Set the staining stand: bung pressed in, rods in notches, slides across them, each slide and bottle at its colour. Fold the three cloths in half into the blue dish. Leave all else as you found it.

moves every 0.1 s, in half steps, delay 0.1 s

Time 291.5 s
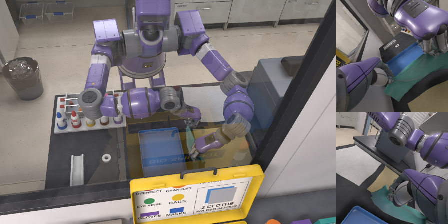C550 R537755451500600500599499516000t518545621i522557626m507550623r490544555e439713440 L547755413501600500599499515000t515440620i522429625m504429624r487431621e584723483

R478524496 L480524496
R478524496 L478524496
R478524496 L478524496
R478522496 L476522496
R474522496 L476522496
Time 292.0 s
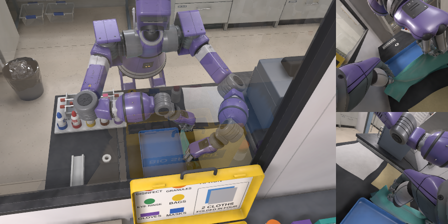C550 R531761450500600500599499516000t518545621i522558626m507550623r490544555e434717441 L542761412501600500599499515000t515440620i522429625m504429624r487431621e581727482

R474522496 L474520496
R474520496 L474520496
R474520496 L474520496
R474518496 L474518496
R474518496 L474518496
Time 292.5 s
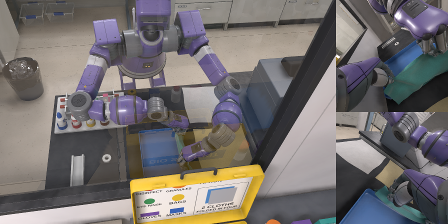C550 R524767449500600500599499516000t518545621i522558626m507550623r490544555e427720443 L535767411501600500599499515000t515440620i522429625m504429624r487431621e578730481

R472518496e474500508 L474518496
R472518496 L472518496
R474516496 L472516496
R472518496 L472518496
R472516496 L472516496
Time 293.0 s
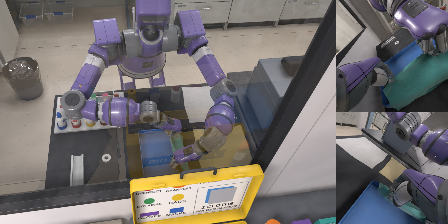C550 R517771447500600500599500516000t518545621i522558626m507550623r490544555e420721445 L528772410501600500599499515000t515440620i522429625m504429624r487431621e574732479

R470516496 L472516496
R472516496 L472516496
R472516496 L472516496
R472518496 L472518496
R472518496 L472516496
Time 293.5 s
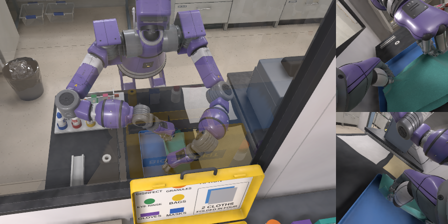C550 R510775446500600500599499516000t518545621i522558626m507550623r490544555e413723448 L521776409501600500599499515000t515440620i522429625m504429624r487431621e569734478

R472516494 L470516496
R472514494 L472514494
R472516496 L472514494
R470516496 L472516496e484502494
R472514496 L472514496e486500494
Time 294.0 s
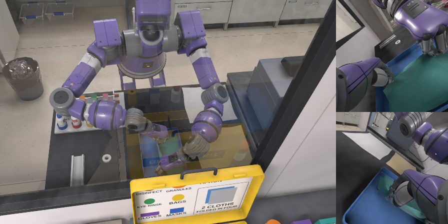C550 R503780445500600500599499516000t518545621i522558626m507550623r490544555e407724451 L514780408500600500599499515000t515440620i522429625m504429624r487431621e564735476

R474512496e482494510 L476512496
R480510498 L478508496498500502500
R484508498 L484508498
R488506498 L490508498
L494504500
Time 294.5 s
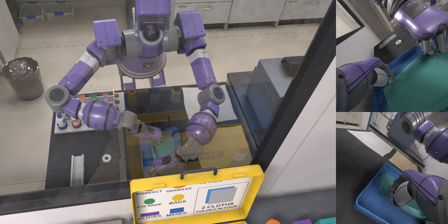C550 R497783444500600500599499516000t518545621i522558626m507550623r490544555e402723454 L508783407500600500599500515000t515440620i522429625m504429624r487431621e560736475

hold
hold
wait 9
Rt499511495i499489496m499498498r500499502 Lt502495497i499513497m500502500
Rt498495501i501501499m500509502r500497506 Lt501516503i499507499m500502501
Rt497482503i501510500m500518503r500499507 Lt500530505i500502500r500499500
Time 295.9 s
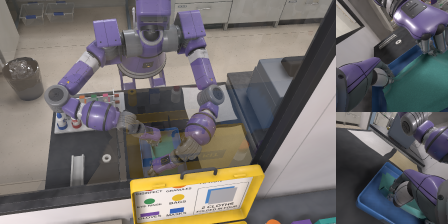C550 R496783444500600500599500516000t518545621i523558626m506550623r490543556e402723454 L507783407500600500599500515000t515441620i521429625m504429624r487431621e560736475

Rt496479503i501512500m500519503r500498508 Lt501527503i500499500
Rr500499505 Lt500523502m500500501
Ri500504500m500504500 Lt500511500
Rt500499500
Rm500499500
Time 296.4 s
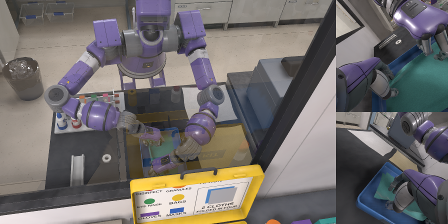C550 R496783444500600500599500516031t515524624i524570626m506570625r490540566e402723454 L507783407500600500599500515029t515475624i521431625m504430625r487430621e560736475

hold
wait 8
R500494500 L500494500
R500488500 L498486498
R500480500 L496478498
R500472500 L496472500
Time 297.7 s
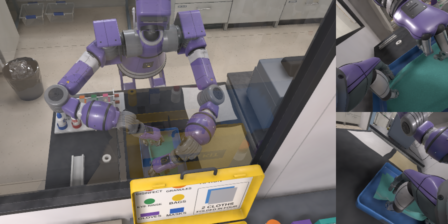C550 R496782444500600500599500516030t515525624i524570626m506569625r490540566e402723454 L507782407500600500599500515030t515476624i521431625m504430626r487430621e560735475

R500464500 L498464500
R500458500 L498458500
R500454500 L498454500
R498454500 L502454500
R500454500 L504454500
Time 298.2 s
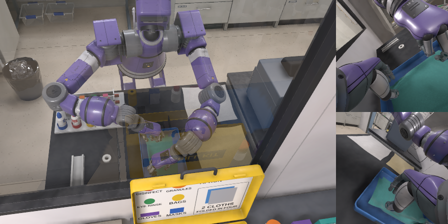C550 R496772444500600500599500516030t515525624i524570626m506569625r490540566e401719454 L506773407500600499599500515030t515476624i521431625m504430626r487430621e561732473

R500456500 L504456500
R502460500 L502460500
R500466500 L502466500
R500476500e502480496 L502474500
R500482500e498484498 L502482500
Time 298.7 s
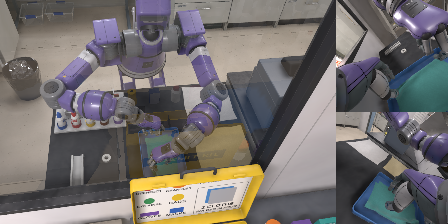C550 R496762444500600500599499516030t515525624i524570626m506569625r490540566e401715453 L507762407500600499599500515030t515476624i521431625m504430626r487430621e562727472

L500492500
hold
hold
hold
B497500500
B489501500
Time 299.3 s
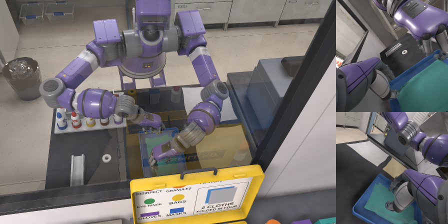C550 R496759444500600500599500516030t515525624i524570626m506569625r490540566e400713453 L507760407500600500599500515030t515476624i521431625m504430626r487430621e562726472

B477503500
R498498504498500500500 B464504500
R500496506 B453505500
B443506499
B438507499
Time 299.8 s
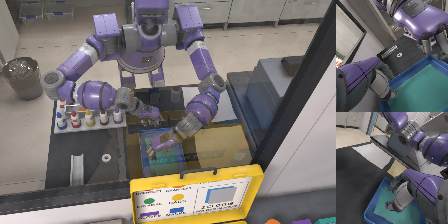C550 R494760457500600500599500516030t515525624i524570626m506569625r490540566e398713467 L505760420500600500599500515030t515476624i521431625m504430626r487430621e560726485

B434507500
B432507500
B433507500
B436507499
B443506499
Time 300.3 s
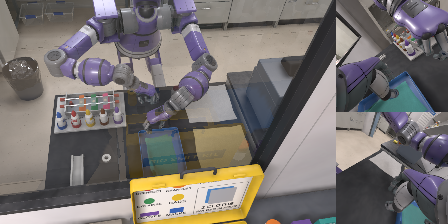C550 R488759491500600500599500515030t515525624i524570626m506569625r490540566e393713500 L499760454500600500599500515030t515476624i521431625m504430626r487430621e554726519

B452505500
B462504500
B474503500
B487501500
L500502496502500500500
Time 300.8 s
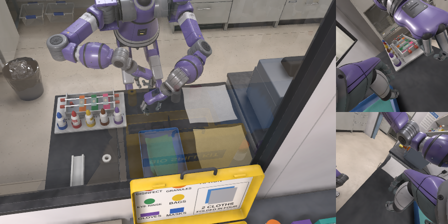C550 R484759515500600500599500515030t515525624i524570626m506569625r490540566e389713523 L495759477500600499599500515030t515476624i521431625m504430626r487430621e551726542

hold
hold
hold
hold
hold
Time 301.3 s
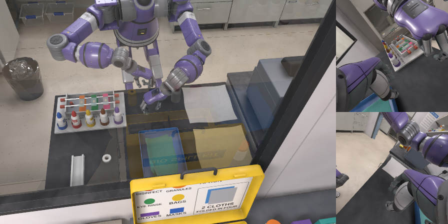C550 R484759515500600500599500515030t515525624i524570626m506569625r490540566e389713524 L495759478500600500599500515030t515476624i521431625m504430626r487430621e550726542

Rt500499500m500501500
R508502502t500494500i500506500m500506500 L506502502t500506500i500494500m500494500r500494500
R516502504t500490500i500510500m500510500 L514502504t500510500i500490500m500490500r500490500
R526504506 L526504506
R532506508 L532506508
R542508510 L540508510
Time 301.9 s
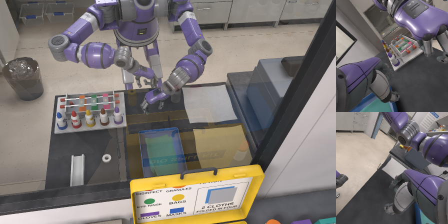C550 R487760516500600500599500515047t515516624i524578626m506578626r490540566e391714523 L498760478500600500599500515047t515484624i521422625m504422626r487421621e552727544

R550508514 L548510512
R560510516 L556510514
R568512518 L564512516
R572514518e568504474 L568514516
R572512518500502500500 L568514516
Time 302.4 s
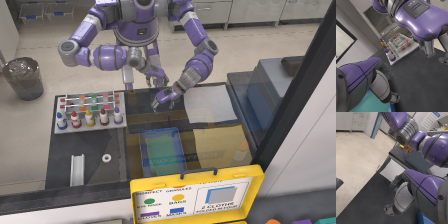C550 R501762519500600500599500515050t515515624i524579626m506579625r490540566e404716517 L511762482500600500599500515050t515486624i521421625m504421626r487420621e561729549

R572512516 L566512516500502500500
R570514518 L566514516
R570512518 L566512516
R570512518 L566512516
R572512518 L568512518e534498526
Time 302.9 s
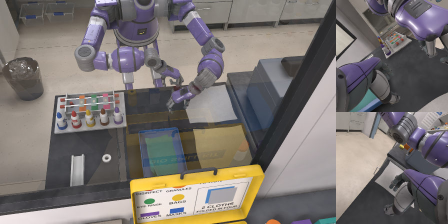C550 R519766524500600500599500515050t515515624i524579626m506579625r490540566e422718512 L528766486500600500599500514050t515486624i521421625m504421626r487420621e570731555

R570512518e570504498 L566514518e532494524
R572512518e572504502 L568514516
R570512518e572506506 L566514516
R572512518e572510510 L568512516
R570512518e570506512 L568512516
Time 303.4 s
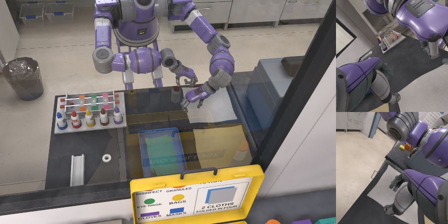C550 R538769529499600500599500515050t515515624i524579626m506579625r490540566e441720512 L545769491500600500599500514050t515486624i521421625m504421626r487420621e578731562

R570514518 L568512518
R570514518498502498500 L566514518
R570514518 L562516516500502498500
R566518516 L558520514
R550526512500500500500 L546526510
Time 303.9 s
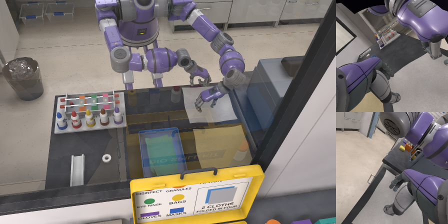C550 R557772534500600500599500514050t515515624i524579626m506579625r490540566e460722517 L563773495500600500599500514050t515486624i521421625m504421626r487420621e583731567

R536532508 L534534506
R524536504 L522536504
R518534502 L514534502
R510528502 L510526502500500500500
R506520502e506504506 L508518500
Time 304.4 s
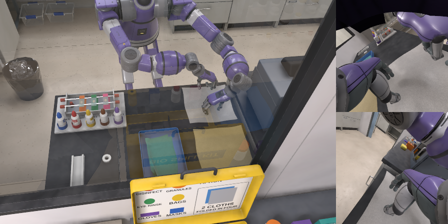C550 R566780535500600500599500514050t515515624i524580626m506579625r490540566e469727523 L571781497500600500599500513050t515486624i521421625m504421626r487420621e582732568

R504510500 L504508500
hold
hold
L500500500
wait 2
R500502500 L500502500
R500504500 L500504500
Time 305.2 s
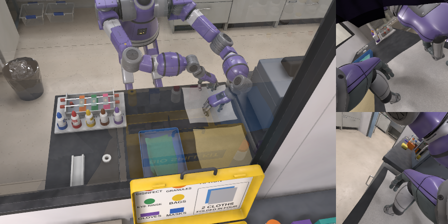C550 R567783536500600500599500514050t515515624i524580626m506579625r490540566e470727524 L572783497500600500599500513050t515486624i521421625m504421626r487420621e582733567

R500506500 L500506500
R500508500 L500506500
R500508500 L500506500
R500506500 L500506500
R500506500 L500506500
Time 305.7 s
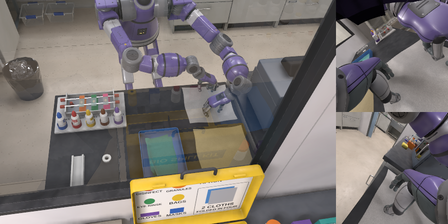C550 R567785536500600500599500514050t515515624i524580626m506579625r490540566e470728524 L572784497500600500599500513050t515486624i521421625m504421626r487420621e582733567

R500506500 L500506500
R500506500 L500506500
R500506500 L500506500
R500506500 L500506500
R500506500 L500506500
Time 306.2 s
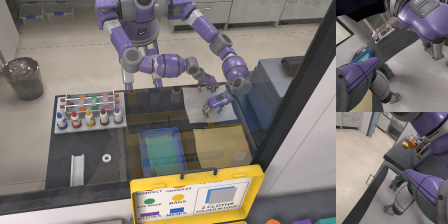C550 R567786536500600500599500514050t515515624i524580626m506579625r490540566e470729524 L572786497500600500599500513050t515486624i521421625m504421626r487420621e581734567

R500506500 L500506500
R500508500 L500506500
L500506500
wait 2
Rm500501500 Lm499499500
hold
Li499499500
Lt500499500
Rt501505500i500495500m500496500 Lt500495500i500505500m500504500r500505500
hold
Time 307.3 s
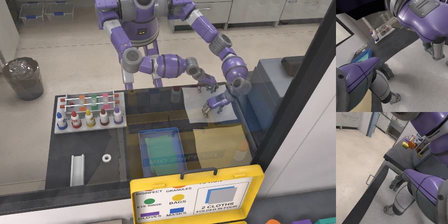C550 R567787536500600500599500514050t515514624i523579625m506579625r490540566e470730524 L572787497500600500599500513050t515486624i521421625m503421625r487420621e581734567

Rm500495500 Lt500495500m501505500r500505500
Rt500505500i500495500m500495500 L502508500t500495500i500505500m500505500r500505500
Ri500494500m500496500 Lm500504500r500505500
Rt500505500m500496500 L502506500t500495500i500502500m500504500r500505500
Rt500505500i500499499m500496500 Lt500495500i500501500m500504500r500505500
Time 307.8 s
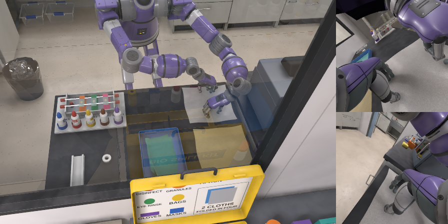C550 R567787536501600500599500514043t515517624i524578626m506572625r490540566e470730525 L572787497500600500599500513044t515484624i521422626m504428625r487428621e581734567

Rt500505500m500496500 Lt500494500m500504500r500505500
Rt500506500m500496500 Lt500494500i500501500m500504501r500505500
R500506500m500496500 Lt500493500m500504501r500505500
Rt501501499m500496500 Lt500498500m500505500r500505500
Rm500496500 Lm500506499r500505500
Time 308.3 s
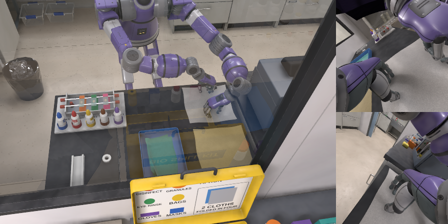C550 R567787536500600500599500514037t514519625i524577625m506566625r490540566e470729525 L572786497500600500599500513039t515481625i521422626m504433626r487436621e581734567

Rt501500500i500501500m500495500 Lm500506499r500505500
Lm500505500r500505500
R498506498m500495500 Lm500505500r500505500
R498508498m500495500 Lm500505500r500505500
Rm500495500 L500506500m500505500r500505500
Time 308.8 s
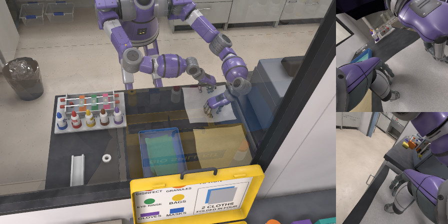C550 R567787536500600500599500514035t515518624i524577625m506560625r490540566e470730525 L572786497500600500599500513034t515481625i521422626m504442625r487444622e581734567

Rt500502500m500499500 Lm500505500r500505500
Rt501513498i500495500m500495497r500500499 Lm500505500r500505500
R496508498t502524495i499490499m499490495r500500497 Lm500505500r500504500
R498506498t503531491i499486498m499487494 Lm500505500
Rt502525492i499487498m499490496r500500497 L502508500t500489498i500504499m500501499r500490500
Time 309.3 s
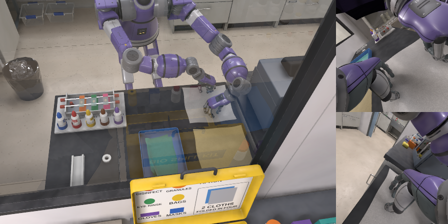C550 R566787536500600500599500514022t515526623i523573625m506554623r490540565e470730525 L572786497500600500599500513030t515481625i521422626m504449626r487452622e581734567

Rt501513496i499488498m500493498r500500497 Lt501477495i499511498m501504497
R500500500t497484507i501504502m501507505r500500503 L500500500t502468491i499516497m501507496
Rt497485507i501502502m501504505 Lt503472490i499515497m501507496r500498500
Rt497490506i501501502m501502504r500500504 Lt502484494i500511498m500507498r500503500
Rt499501501i501499501 Li500506499r500504500
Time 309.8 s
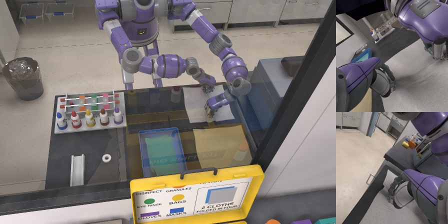C550 R567787536500600500599500514004t516537623i523563624m506550624r490540565e470730524 L572787497500600500599500513000t517453618i520438623m505456622r487442622e581734567

Rt499504501i501497501m500497501 Lt500495499i500505499r500505500
Rt500505500i500496500m500498500 Lt500495499i500506499r500504500
Rt500506500i500495500 Lt500494498i500507498r500504500
Rt500508500i500494500 Lt500494498i500508498
Rt500509499i500494500 Lr500502500
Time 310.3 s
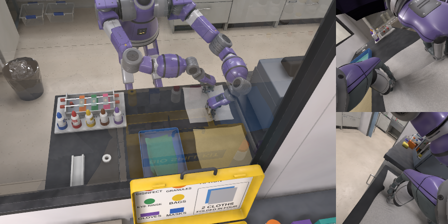C550 R567786536500600500599500514001t515537625i524559626m506547626r490540566e470729524 L572786497500600500599500513000t517447617i521441623m505461621r487449622e581734567

Ri500493500 Lt501494497r500502500
Rt500505498i500493499 Lt501493497i499509497
Ri499492498
Rt501515495i498494498m499494497r500500499
Rt502526490i497492496m498489494r500500497 Lr500501500
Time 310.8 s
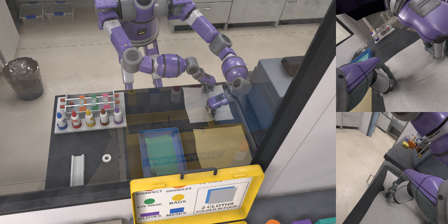C550 R567786536499600500599501514000t515538626i524549625m507548626r490540566e470729524 L572786497500600500599500513000t517447617i521441624m505461621r487452622e581734567

Rt503534484i496489494m498486491
Rt503532485r500500497
Rt502528488i498492496m498491494 Lt501496498i500507497m500498500r500498500
R502500500t501506496i502506500m501509500r500500501 L500498498t500513504i500495500m499483505r499488501
R502498498t500480501i503524502m501531504r500500503 L500494498t499535508i500481502m497464506r498472502
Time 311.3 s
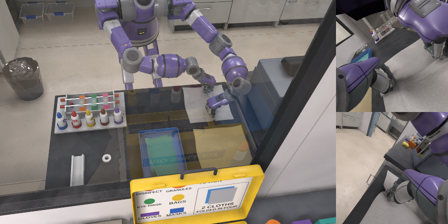C550 R567787536500600500599500514000t515542625i521550625m506545624r490540562e470729524 L572786497500600500599500513000t516446617i521440624m504460621r487452622e581734567

R502492500t500470501i502529501m501536501r500500504 L500490500t499538507i500478501m499461503r500466500
R500490500t499467500i500523500m500528499 L496488500t499532503i500481501m501477500r501477498
R496490500t500481499i500516499m499517498 L492490500m502486499r502488498
R494492498i500508499m499505499 L490494498m501494499
R494494498 L492496498
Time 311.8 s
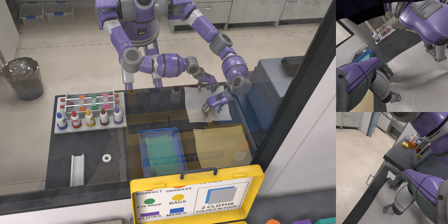C550 R566785536500600500599500514057t515511625i523582626m507585625r490540566e469729524 L571784497500600500599500513057t515489625i521415626m504419626r487416622e581733567

R496496500m500499500 L494498498
R498498500
hold
hold
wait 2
R500496500
